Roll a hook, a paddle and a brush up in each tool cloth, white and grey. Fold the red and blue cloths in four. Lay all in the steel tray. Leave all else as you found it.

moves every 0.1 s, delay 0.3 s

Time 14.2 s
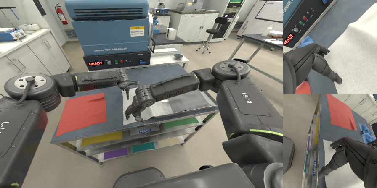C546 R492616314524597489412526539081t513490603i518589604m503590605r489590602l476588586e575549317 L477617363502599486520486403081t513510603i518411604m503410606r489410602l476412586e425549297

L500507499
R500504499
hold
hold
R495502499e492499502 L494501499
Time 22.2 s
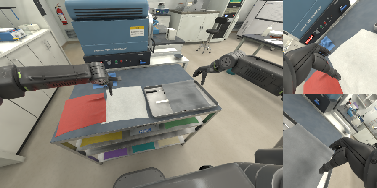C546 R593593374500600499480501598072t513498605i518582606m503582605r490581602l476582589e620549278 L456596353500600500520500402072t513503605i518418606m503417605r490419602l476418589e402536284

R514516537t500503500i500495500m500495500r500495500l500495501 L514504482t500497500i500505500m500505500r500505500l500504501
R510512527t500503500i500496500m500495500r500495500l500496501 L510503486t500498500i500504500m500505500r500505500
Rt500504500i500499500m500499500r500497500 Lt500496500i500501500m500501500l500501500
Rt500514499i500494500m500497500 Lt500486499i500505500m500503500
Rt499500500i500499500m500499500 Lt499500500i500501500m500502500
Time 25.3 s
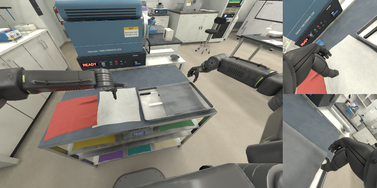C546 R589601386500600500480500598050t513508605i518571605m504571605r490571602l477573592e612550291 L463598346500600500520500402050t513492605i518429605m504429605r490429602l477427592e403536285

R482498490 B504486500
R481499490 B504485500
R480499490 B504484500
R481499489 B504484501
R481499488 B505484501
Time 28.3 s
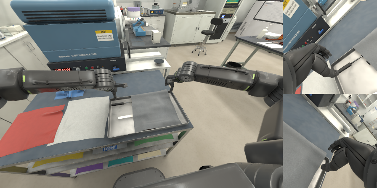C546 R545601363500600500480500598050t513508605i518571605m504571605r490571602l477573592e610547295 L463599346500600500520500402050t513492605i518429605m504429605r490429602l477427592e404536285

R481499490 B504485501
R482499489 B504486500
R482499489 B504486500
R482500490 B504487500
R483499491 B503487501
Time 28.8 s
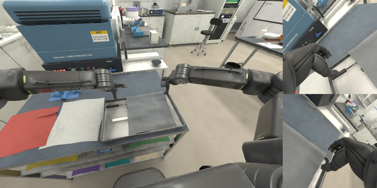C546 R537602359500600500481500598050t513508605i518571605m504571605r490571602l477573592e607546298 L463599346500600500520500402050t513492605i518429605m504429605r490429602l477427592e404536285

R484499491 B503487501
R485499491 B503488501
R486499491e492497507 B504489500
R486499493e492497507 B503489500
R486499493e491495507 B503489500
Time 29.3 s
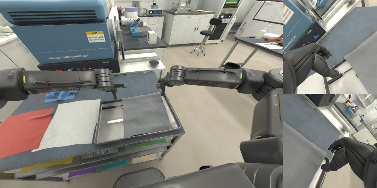C546 R531602356500600500481500598050t513508605i518571605m504571605r490571602l477573592e604546301 L463599346500600500520500402050t513492605i518429605m504429605r490429602l477427592e404536285

R488499493 B502490500
R489499493 B503491500
R489499493 B502492500
R489499494 B502492500
R490500494 B502493500
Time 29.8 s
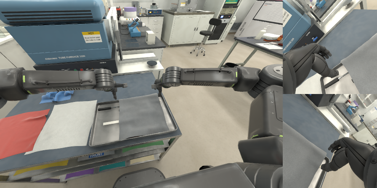C546 R525601353500600500481500598050t513508605i518571605m504571605r490571602l477573592e600545303 L463599346500600500520500402050t513492605i518429605m504429605r490429602l477427592e403536285

R491499494 B502494501
R493499496 B502495500
R493499496 B501495500
R494499496 B501495500
R495499496 B501496500
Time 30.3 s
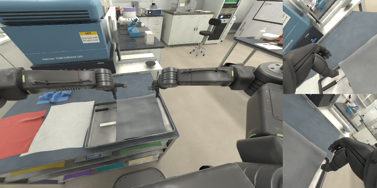C546 R522601351500600500481500598050t513508605i518571605m504571605r490571602l477573592e598544305 L463598346500600500520500402050t513492605i518429605m504429605r490429602l477427592e404536285

R496499497 B501497500
hold
R497500498 B500499500
hold
hold
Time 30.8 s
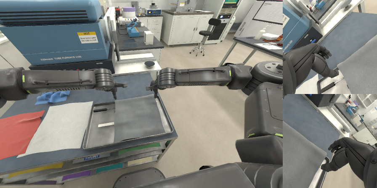C546 R519601350500600500481500598050t513508605i518571605m504571605r490571602l477573592e596544306 L463598346500600500520500402050t513492605i518429605m504429605r490429602l477427592e403536285

hold
R499504504t500501500i500499500m500499500r500499500 L500506501t500499500i500501500m500501500r500501500l500502500
R497509509t500506500i500494500m500493500r500493500l500494500 L501512503t500493500i500506500m500507500r500507500l500507500
R496513513t500511500i500489500m500489500r500489500l500489500 L502517505500501500500i500508500m500508500r500508500l500507500
R496516515t500510499i500495500m500498500r500495500l500495500 L502520506t500490499i500505500m500503500
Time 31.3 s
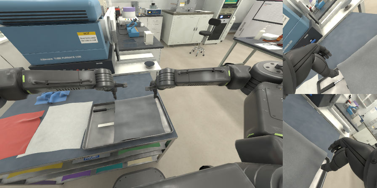C546 R519601350500600500481500598050t513508605i518571605m504571605r490571602l477573592e596544306 L463598346500600500520500402050t513492605i518429605m504429605r490429602l477427592e403536285

R496516515t500500499m500499500l500501500 L502520506t500499500m500501500r500501500
R496516515t500502500i500497500m500497500r500497500l500498500 L503520505t500497500i500504500m500504500r500504500l500504500
R496515515t501510498i500492498m500496499 L503520505500501500500t501490498i500507499m500504499
R496515515t502526493i500485496m500493498 L503520505t502474493i500515497m500508498r500503500
R497515511t500499500i500499500m499500500 L501519504t500499500i500502500m500501500
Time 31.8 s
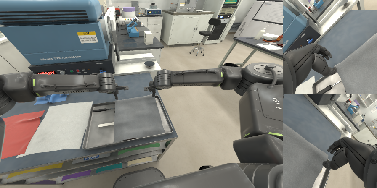C546 R518606355500600500481500598035t513516604i518563606m504564605r490564602l477566592e593546308 L464605348500600500519500402035t513484604i518436606m504436605r490436602l477435592e405540287

R498515506t499491502i500505502m500500501 L501517502t499508502i500496501m500500501e506508505
R499514502i500507502 L500515500
R500514500 L500514499
R500513499 L500513499
R500514499 L500514499
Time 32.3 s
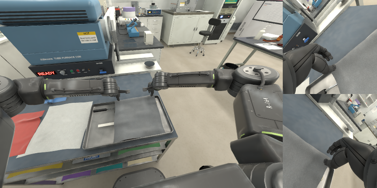C546 R516612359500600500481500598022t513524603i518557605m503560605r490560602l476562592e590549310 L465612350500600500519500402020t513475603i518444605m504441605r490440602l477438592e407544288

R500514499 L500514499
R500513499 L500513499
R500509499 L500509499
hold
hold
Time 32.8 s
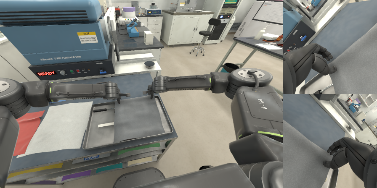C546 R516618360500600500481500598028t512519604i518559605m504560605r490560602l476562592e590552311 L465618350500600500519500402027t513480604i518441605m504440605r490440602l477438592e408547289

hold
L499500499
hold
hold
hold
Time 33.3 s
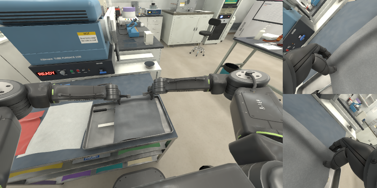C546 R516620360500600500481500598028t512519604i518559605m504560605r490560602l476562592e589554311 L465620350500600500519500402027t513480604i518441605m504440605r490440602l477438592e408548290

hold
R500500499 L500499499
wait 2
Rt500505500i500495500m500495500r500495500l500496500 Lt500495500i500505500m500505500r500505500l500505500
R500499499
Ri500495500m500495500r500495500l500495500 Lt500495500i500506500m500505500r500505500l500505500
Rt500504500i500495500m500495500r500495500l500494500 Lt500496500i500506500m500505500r500505500l500505500
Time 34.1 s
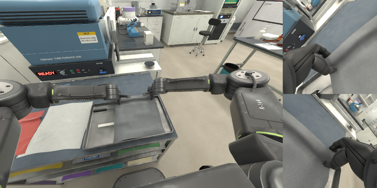C546 R516620360500600500481500598028t512519604i518559605m504560605r490560602l476562592e589554311 L465620350500600500519500402027t513480604i518441605m504441605r490440602l477438592e408549290

Ri500495500m500495500r500495500l501494500 Lt500496500i500506500m500505500r500505500l500505500
Rt500503500i500495500m500495500r500495500l501494500 Lt500496500i500506500m500505500r500505500l500505500
Rt500504500i500495500m500495500r500495500l500494500 Lt500496500i500506500m500505500r500505500l500505500
Rt500504500i500495500m500495500r500495500l500494500 Lt500496500i500506500m500505500r500505500l500505500
Rt500504500i500494500m500495500r500495500l500494500 Lt500496500i500506499m500505500r500505500l501505500
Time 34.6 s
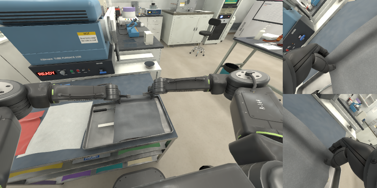C546 R517620360500600500481500598013t513526604i518551605m504551605r490551602l477553592e589554311 L465620350500600500519500402011t513473604i518450606m504449605r490449602l476447592e408549290

Rt500504500i500494500m500495500r500494500l500494500 Lt500495500i500507499m500505500r500505500l501505500
Rt500505500i500494499m500495500r500494500l500494499 Lt500494500i500502500m500506500r500505500l500505500
Rt500506500i500494498m500494500r500494500l500495499 Lt500493499m500501499l500505500
Ri500499499m500499499r500500499 Li500504499m500502499r500502499l500505500
Rt501509497i499494498m500497498r500497498l501500500 Lt501489496i499507497m500504498r500503499
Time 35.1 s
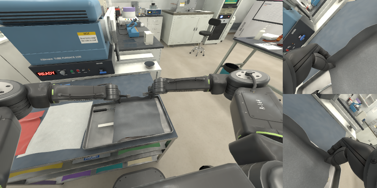C546 R517620360500600500481500598003t513529605i518544606m504544606r490544603l477545592e589554311 L465620350500600500519500402002t513470605i518456606m504455606r490455603l477454592e408549290

Rt501512496i499493497m500497498l501500500 Lt501488496i499507497l501501499
Ri499493498r501498499 Ll501502499
Rt501511497r501498499
Ll501501500
hold
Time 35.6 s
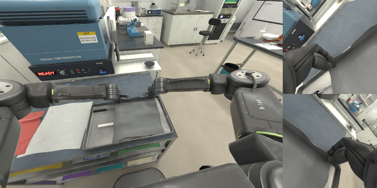C546 R517620360500600500481500598001t512529606i518542605m503542606r489542603l477541592e589554311 L465620350500600500518500402000t512470606i518458605m503457606r489457603l476458592e408548289

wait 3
Rt501510497 Lt501490497
Rt501509498i500495498r500499499 Li500506498
R500498499e499497501 L500498498t500491498
R500496499t501508498e499495501 L500496498i499505498
R500494499 L500495498t500492498m500503499
R500493499 L500494499
R500493499t500508498m500498499 L500493499
R500493499 L500493499
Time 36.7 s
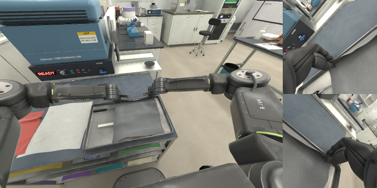C546 R517620360500600500481500598001t513528606i519542605m503542606r489542602l477541592e589553311 L465620350500600500518500402001t512470606i518457606m503457606r489457603l477458592e408548289

R500493500i499496499 L499493499
R500492500 L499493500
R500492500 L499493500i500504499
R500492500 L500493500
R500492499 L500493500
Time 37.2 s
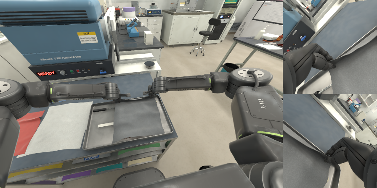C546 R517618360500600500481500598001t513528606i519542605m503542606r489542602l477541592e590552311 L465618350500600500518500402001t512471606i517458605m503458606r489458603l477459592e408547289

R500493499 L500493500
hold
R499496499
hold
hold
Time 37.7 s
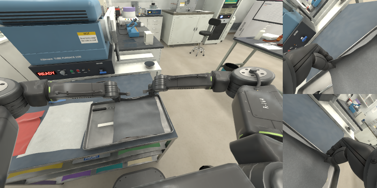C546 R517616360500600500481500598001t512528606i518542605m503542606r489542602l477541592e590551311 L465616350500600500519500402001t512472606i518458605m503458606r489458603l477459592e407546289

hold
R500500499
R500502498
R500504498
R500504498
R500505498
R500504498
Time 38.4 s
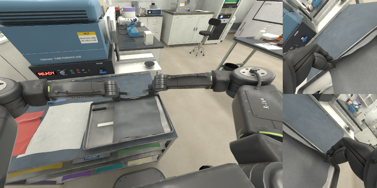C546 R516615360500600500481500598001t512528606i518542605m503542606r489542602l477541592e590551311 L464615350500600500519500402001t512472606i518458605m503458606r489458603l477459592e407546289

R500504498
R500504498
R500504498
R500504499
hold
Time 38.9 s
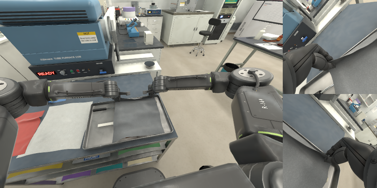C546 R517617360500600500481500598001t512528606i518542605m503542606r489542602l477541592e590552311 L465616350500600500519500402001t512472606i518458605m503458606r489458603l477459592e407546289

R499502499
hold
hold
hold
hold
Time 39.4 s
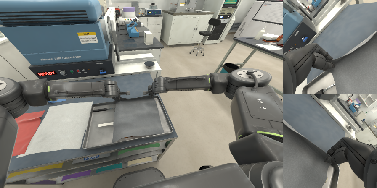C546 R517619360500600500481500598001t512529606i518542605m503542606r489542602l477541592e589553311 L465615350500600500519500402000t512469606i518459605m503459605r489459602l477459592e407546289

hold
R500499499
R500497499
R500495499
R500494499
R500493499
R500492499
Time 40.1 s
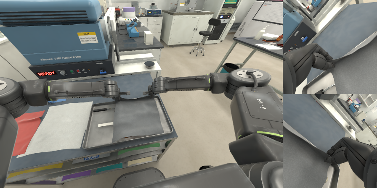C546 R516619360500600500481500598001t512528606i518542605m503542606r489542602l477541592e589553311 L464615350500600500519500402000t512469606i518459605m503459605r489459602l477459592e407546289

R500492499
R500492499
R500492499
R500493499
hold
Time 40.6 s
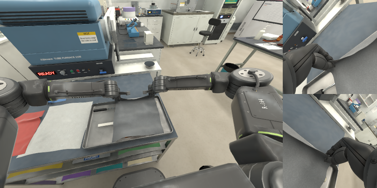C546 R517617360500600500481500598001t512529606i518542606m503542606r489542602l477541592e590552311 L465615350500600500519500402000t512469605i518459605m503459605r489459602l477459592e407546289

hold
hold
hold
hold
hold
